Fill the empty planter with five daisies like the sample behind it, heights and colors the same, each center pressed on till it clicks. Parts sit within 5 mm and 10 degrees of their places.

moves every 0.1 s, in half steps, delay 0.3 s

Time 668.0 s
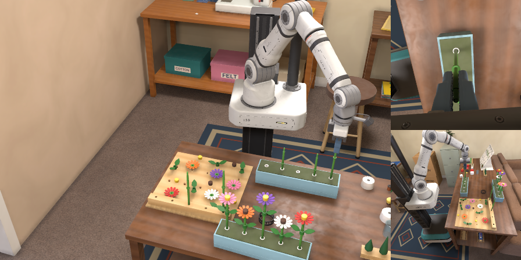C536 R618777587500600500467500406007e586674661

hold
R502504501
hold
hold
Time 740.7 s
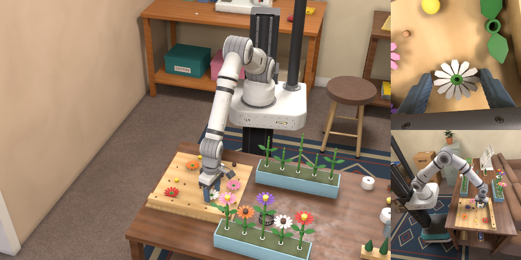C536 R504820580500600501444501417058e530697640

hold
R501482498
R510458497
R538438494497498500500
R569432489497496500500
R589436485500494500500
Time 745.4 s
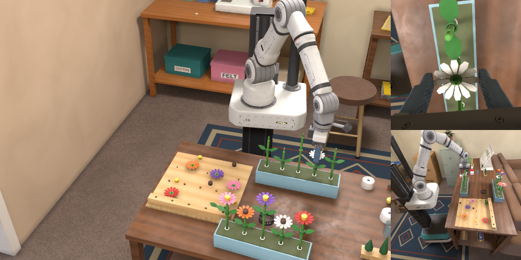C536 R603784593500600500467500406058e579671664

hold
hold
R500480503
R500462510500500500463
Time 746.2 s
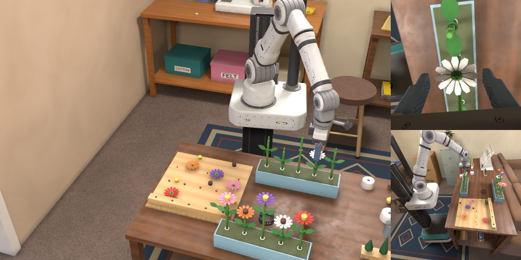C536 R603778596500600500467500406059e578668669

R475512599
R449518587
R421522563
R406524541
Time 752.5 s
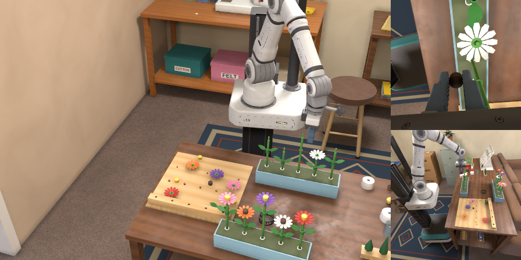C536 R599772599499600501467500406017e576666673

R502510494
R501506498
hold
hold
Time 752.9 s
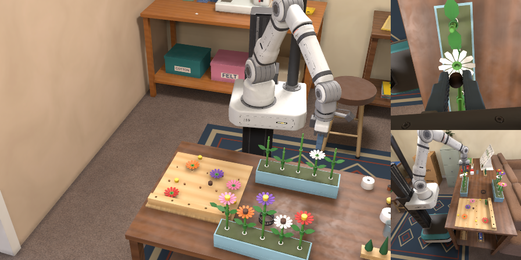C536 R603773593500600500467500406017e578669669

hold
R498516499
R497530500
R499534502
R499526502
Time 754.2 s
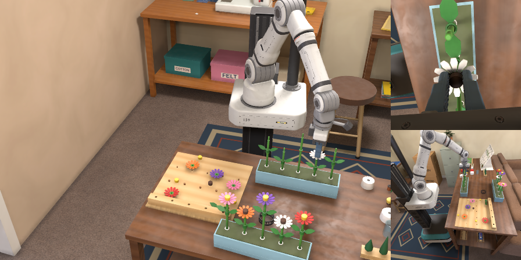C536 R603782593500600499467499406017e579671664

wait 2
R499516502
R499510502
R500504500
R500502500502498501510
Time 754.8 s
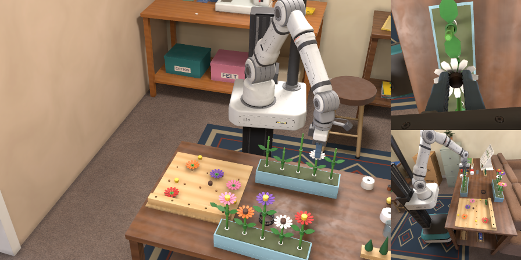C536 R603782593500600499467499406017e579671665

R499502502500498500508
R499500502
hold
hold
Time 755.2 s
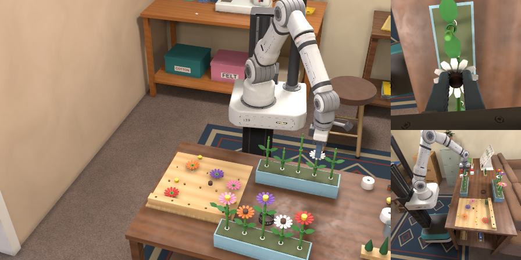C536 R603782592500600500468500405021e579671665

hold
hold
R500480500
R496460495500500500540
R475454476500502500540
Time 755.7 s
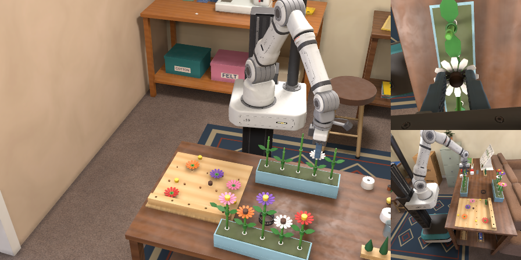C536 R603782593500600500468500405025e579671665

R451466452500502500540
R429490431500502500538
R419506425
R409518438
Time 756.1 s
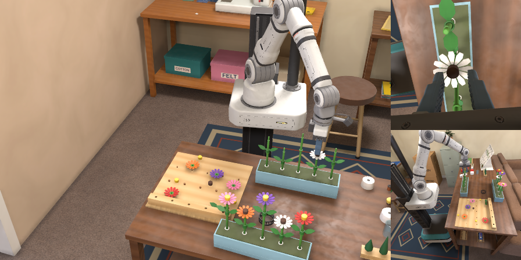C536 R600775590500600500467500406039e576670665

R400524459500502500500
R393528486
R391530507
R394532527
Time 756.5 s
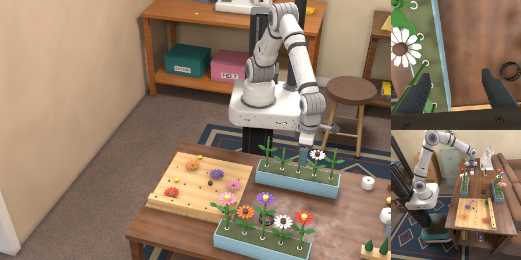C536 R582776576500600500466500406073e570675656

R397532539500502500500
R401530550
R402530556
R404530560499502502500
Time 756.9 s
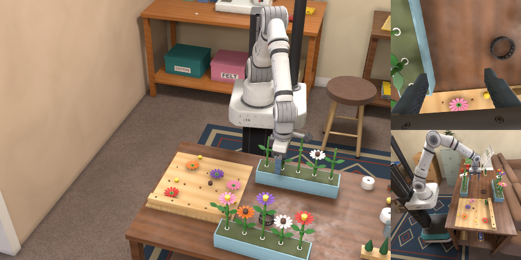C536 R560783578500600500466500406073e560674657

R405530561
R408530561
R407530559502502501500
R405530561
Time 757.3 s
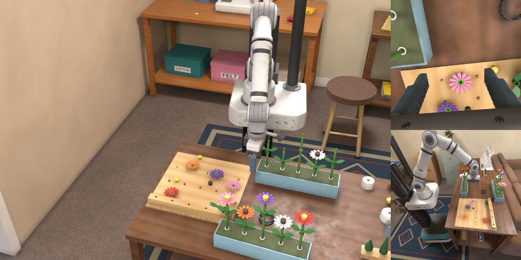C536 R540789590500600500464500407073e551672661

R405530561
R407530559500502500500
R407530559
R405532561
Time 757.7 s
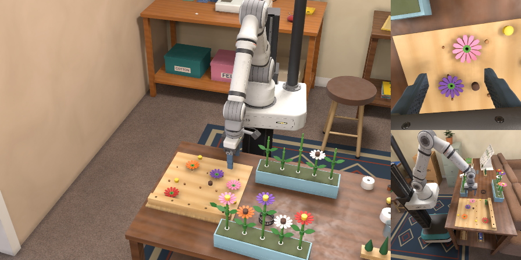C536 R520795603500600500463500407073e542672665

R408532561500502503500
R412534556
R421538550
R441536538500502500500
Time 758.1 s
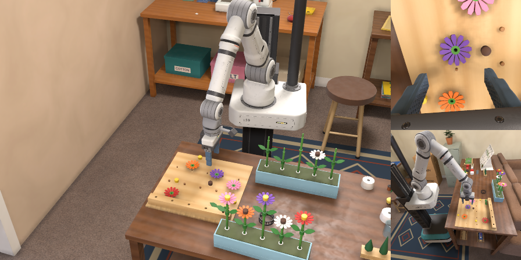C536 R498802617500600500462500408073e531673667

R463530522
R484522511
R494516505
hold
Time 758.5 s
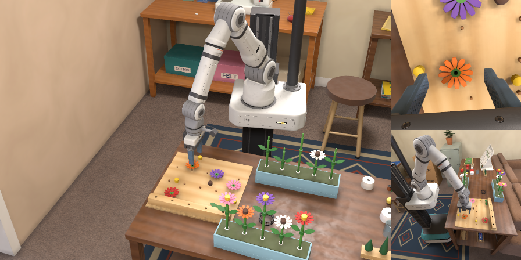C536 R486809625500600500461500408073e522677668

R500504500
hold
hold
R501512498
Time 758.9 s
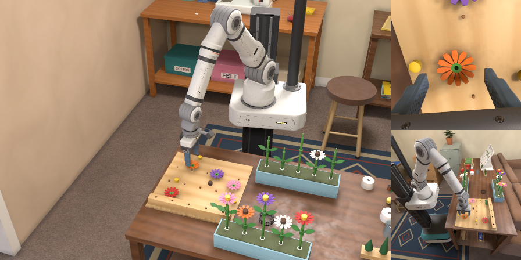C536 R485812626500600500461500408073e521678667

R502526497500498500500
R502536497
R501534498
R500526503
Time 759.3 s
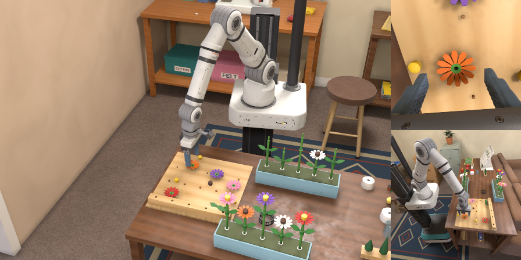C536 R485813626500600500461500408073e520680665

R499516502
hold
hold
R500500500500500500484
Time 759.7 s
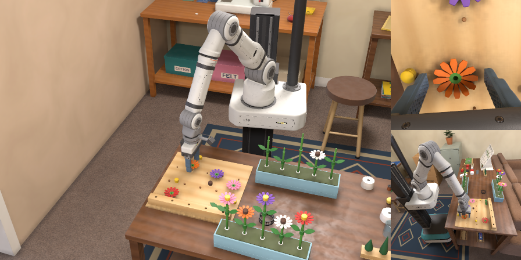C536 R485820626500600500462500408073e517683663

hold
hold
hold
R502500501500500500497
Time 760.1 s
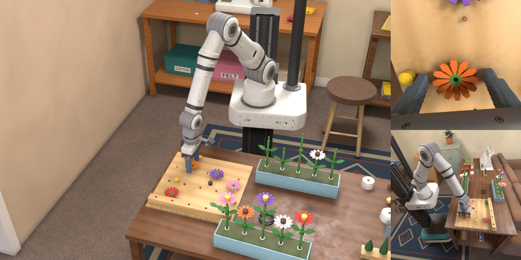C536 R485820626500600500462500408067e517683662

hold
R500500500
hold
hold
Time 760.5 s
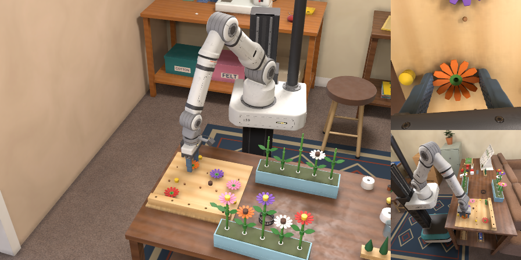C536 R485820626500600500462500408058e517683662

R503478500
R509456494
R532438484
R557432471500498500500
R576436460
R587444456
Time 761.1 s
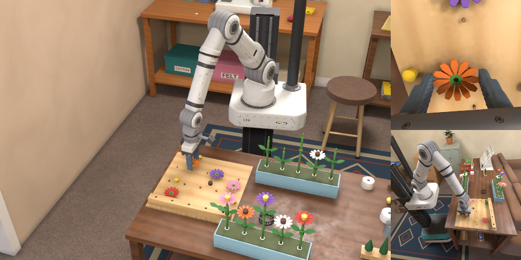C536 R486814625500600500462500408058e522679665

R590450455
R591450454500498500500
R591450454
R591452454501498498500
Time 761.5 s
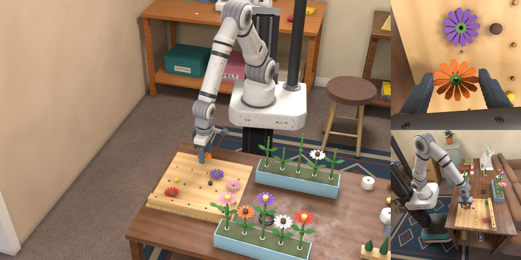C536 R502801617500600500463500407058e535672668

R590452455501498498500
R590452455
R591450456498498499500
R593452458
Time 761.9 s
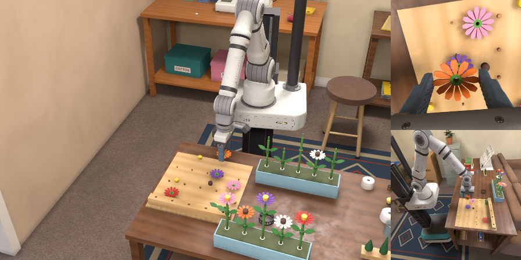C536 R521791607499600501464500407058e546668669

R592452459
R594452463500498500500
R596452470
R596454480501498498500
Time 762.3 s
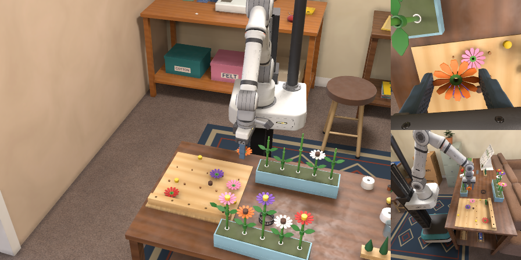C536 R540781598499600500465500406058e555667670

R589462495
R578474510498498499500
R555494514498498499500
R531510512
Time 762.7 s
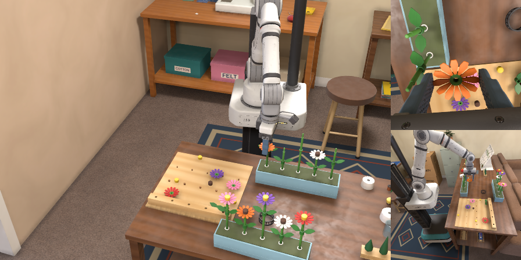C536 R560771592499600500466500406058e562665672

R513516503
R506512502
R502506501
hold
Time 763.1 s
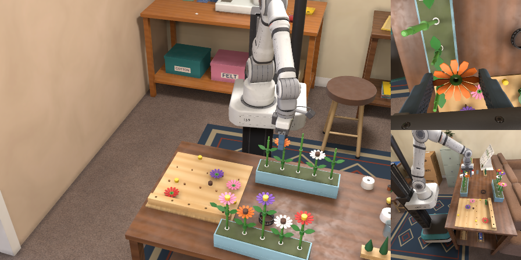C536 R570770594500600500467500406058e565665674

R500502500
hold
R500500503
R503504515
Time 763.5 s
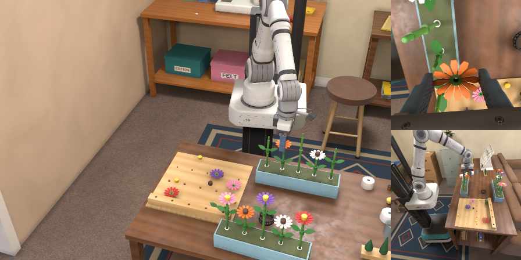C536 R570771594500600500467500406058e565665673

R508508529
R514514538
R512520540
R509526527
